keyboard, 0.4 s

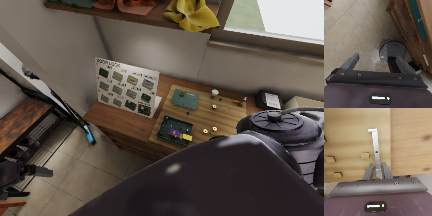R 414 643 146, 0 100 0, 94 0 -35, 27. L -410 432 15, 0 100 0, 86 0 50, 110. Base. Head -30 56. Camera 697, 0 82 57, 100 0 0

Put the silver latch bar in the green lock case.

R> f18 x21
